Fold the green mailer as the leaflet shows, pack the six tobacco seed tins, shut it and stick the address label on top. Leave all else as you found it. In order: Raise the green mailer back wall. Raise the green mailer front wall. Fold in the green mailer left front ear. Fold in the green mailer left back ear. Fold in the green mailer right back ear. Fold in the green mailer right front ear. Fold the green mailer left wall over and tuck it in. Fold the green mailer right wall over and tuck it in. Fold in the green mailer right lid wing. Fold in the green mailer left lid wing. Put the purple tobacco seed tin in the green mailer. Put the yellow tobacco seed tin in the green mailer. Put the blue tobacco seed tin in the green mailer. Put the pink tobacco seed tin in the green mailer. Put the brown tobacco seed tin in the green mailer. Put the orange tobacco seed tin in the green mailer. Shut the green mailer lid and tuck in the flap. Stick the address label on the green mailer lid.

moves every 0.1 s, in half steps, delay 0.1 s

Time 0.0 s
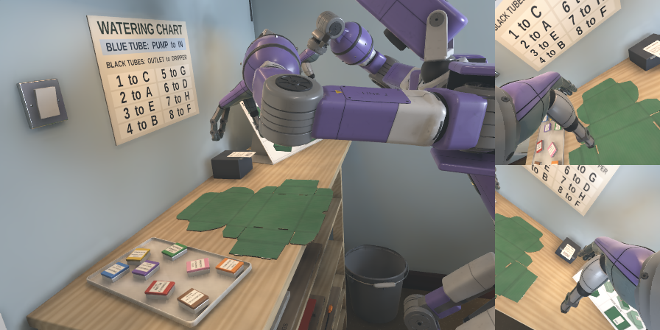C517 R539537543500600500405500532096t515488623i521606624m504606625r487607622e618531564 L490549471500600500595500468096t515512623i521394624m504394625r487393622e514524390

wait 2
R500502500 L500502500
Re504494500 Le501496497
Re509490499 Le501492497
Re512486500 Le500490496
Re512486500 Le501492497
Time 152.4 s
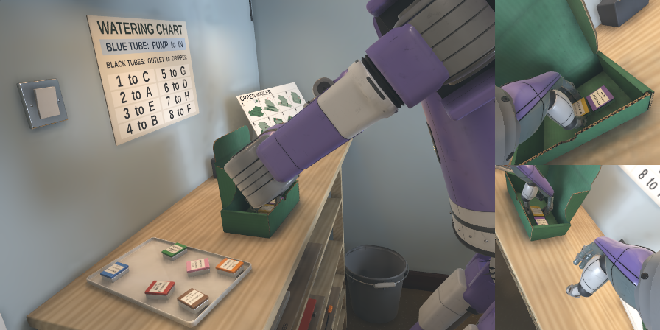C517 R535585524509600501401509487046t515516625i524577625m506577625r490541566e627532514 L502602469501600500590499456031t515476624i524431625m506430625r490457556e500548386

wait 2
L499500498
hold
L499500498
Lt502488497
hold
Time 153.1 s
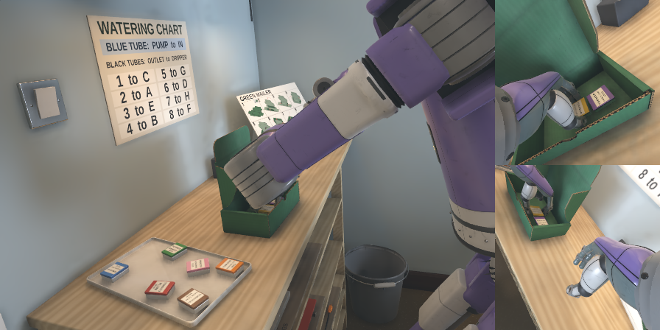C517 R535585524509600501401509487046t515516625i524577625m506577625r490541566e627532514 L502602469501600500590499456031t515476624i524431625m506430625r490457556e500548385

hold
Lt501494499i499503499m500503499
L500502500t499500500i500501500m500500501
Lt499501500i500499500m500499500
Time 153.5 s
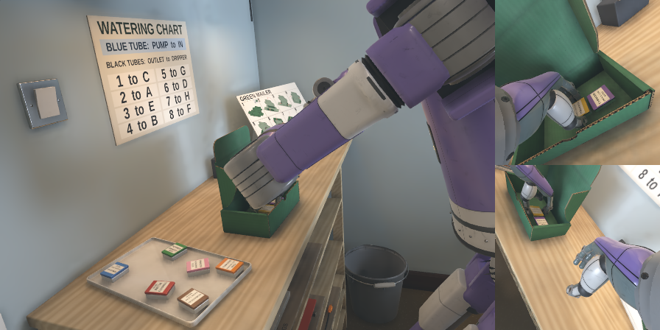C517 R535585524509600501401509487046t515516625i524577625m506577625r490541566e627532514 L502602469501600500590499456032t516477624i524430625m506430625r490457556e500548385

Lt499501500i500498500m500498500
Lt500501500i500497500m500497500
Lt500502500i500496500m500496500
Lt500509500i500490500m500490500r500501504
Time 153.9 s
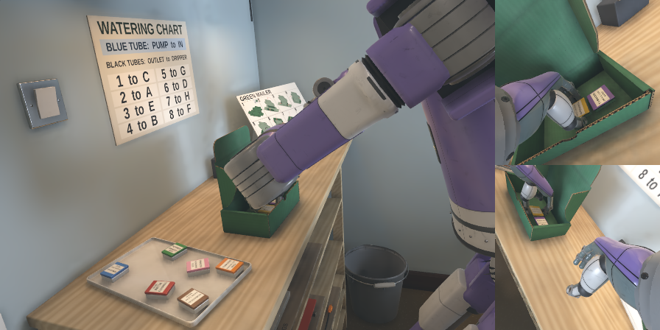C517 R535585524509600501401509487046t515516625i524577625m506577625r490541566e627532514 L502602469501600500590499456036t515478624i524428625m506428625r490457556e500548385

L500500500t500510500i500490500m500490500r500501505
L500488500t500509500i500491500m500491500r500501505
L500470500t500502500m500494500r500501505
L501436497t500499500i500501500m500501500r500501505
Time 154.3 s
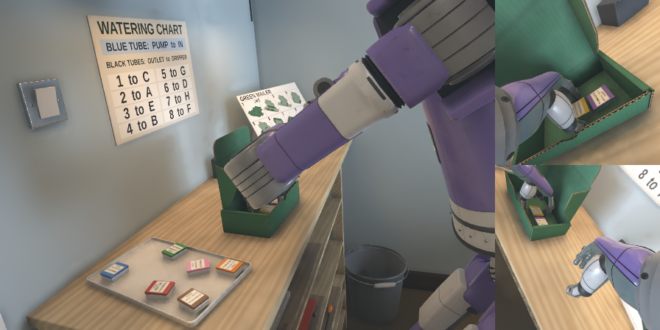C517 R535585524509600501401509487046t515516625i524577625m506577625r490541566e627532514 L503600469501600500590499456055t515488624i524418625m506418625r490459562e500547385

L507412491t500498500i500503500m500503500e477466503
L520418464m500504500
L531446433t500499500
L519476410
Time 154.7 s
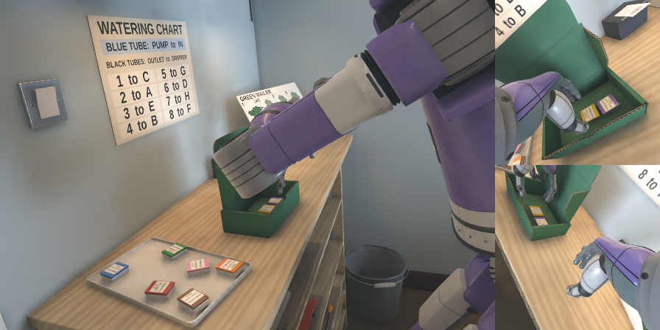C517 R535585524509600501401509487046t515516625i524577625m506577625r490541566e627532514 L505585464501600501590500456052t515486624i524420625m506420625r490459566e495543382

L500494396e478500414
L478502394e478492399
L462502397e482484388
L445502408e488476386
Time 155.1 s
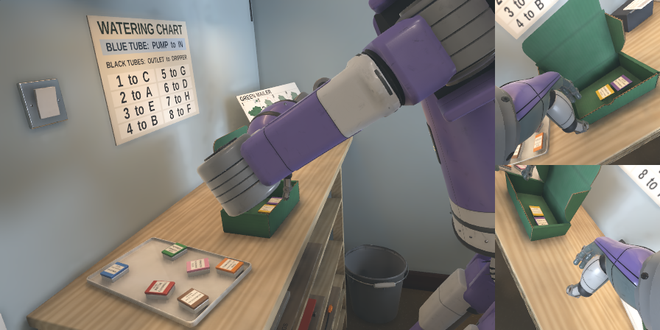C517 R535585524509600501401509487046t515516625i524577625m506577625r490541566e627533514 L503583440500600501590500456051t515486624i524420625m506420625r490459566e491541360

L430504420497502499500e494468390
L416504433498504501500e499462397
L407504441500504500500e503460408
L401506450500504500500
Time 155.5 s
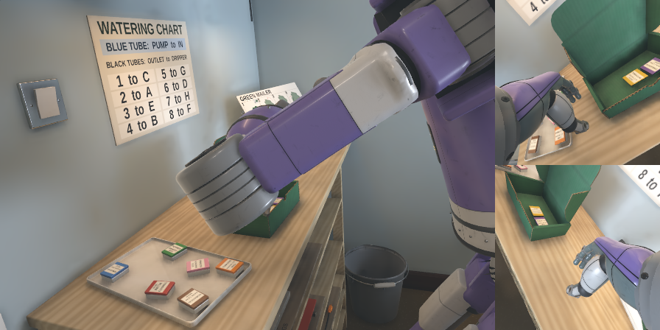C517 R535585524509600501401509487046t515516625i524577625m506577625r490541566e627532514 L488584426500600500589500454051t515486624i524420625m506420625r490459566e490534339

L399506459500504500500
L393506466500504500500
L393508471
L395510476501504502500e497480488
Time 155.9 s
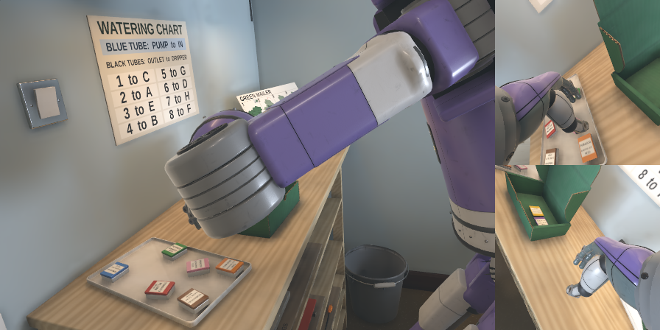C517 R535585524509600501401509487046t515516625i524577625m506577625r490541566e627533514 L466585418501600500588499452051t515486624i524420625m506420625r490459566e491529330

L396510478501504502500e495482498
L393510481e491488510
L394512485500502500500e489494520
L393518488500504500500e487498531
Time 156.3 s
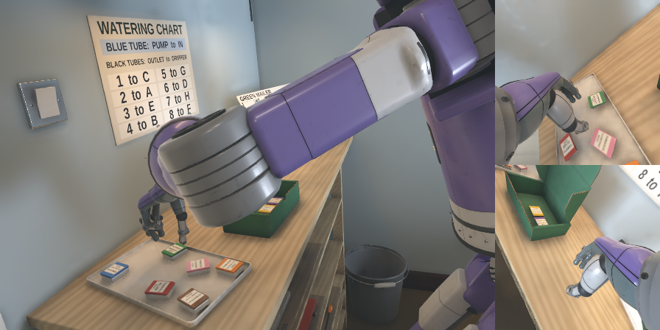C517 R535585524509600501401509487046t515516625i524577625m506577625r490541566e627533514 L444587413501600500587499450051t515486624i524420625m506420625r490459566e490526331

L394522490501504502500e486500540
L397532492501504502500
L413542495
L447528498501502502500
